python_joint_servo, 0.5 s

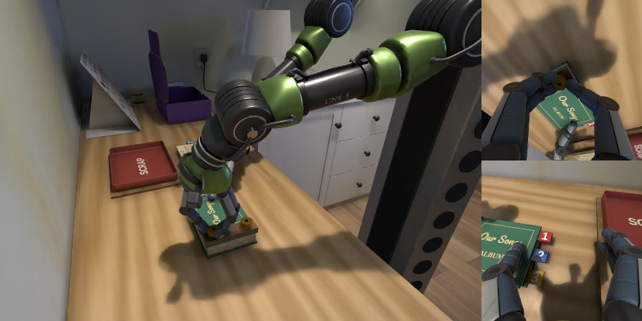R joints -20 8 48 82 -43 -1, 545 40 52, 76 34 -56, 46 -88 9, 120, tips 0 -69 146, 12 68 147, -12 68 147. L joints 3 5 72 20 -46 146, 524 224 61, -7 2 -100, 93 -36 -7, 12, tips 0 14 144, 12 -15 146, -12 -14 146. Torso joints 831. Base. Camera 543 636 423, -15 -87 -47, -99 16 2
right.servo_j([-0.356, 0.137, 0.838, 1.439, -0.751, -0.016])
right.gripper.move(0.120)
right.move_thumb(0.000, -0.069, 0.146)
right.move_index(0.012, 0.068, 0.147)
right.move_middle(-0.012, 0.068, 0.147)
left.servo_j([0.060, 0.085, 1.259, 0.350, -0.794, 2.542])
left.gripper.move(0.012)
left.move_thumb(0.000, 0.014, 0.144)
left.move_index(0.012, -0.015, 0.146)
left.move_middle(-0.012, -0.014, 0.146)
torso.move(0.831)
base.move(0.000, 0.000, 0.000)

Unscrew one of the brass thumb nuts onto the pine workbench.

right.servo_j([-0.375, 0.143, 0.816, 1.407, -0.704, -0.014])
right.gripper.move(0.116)
right.move_thumb(0.000, -0.066, 0.147)
right.move_index(0.012, 0.068, 0.146)
right.move_middle(-0.012, 0.068, 0.146)
left.servo_j([0.115, 0.148, 1.196, 0.619, -1.121, 1.827])
left.gripper.move(0.020)
left.move_thumb(0.000, 0.020, 0.145)
left.move_index(0.012, -0.020, 0.146)
left.move_middle(-0.012, -0.019, 0.146)
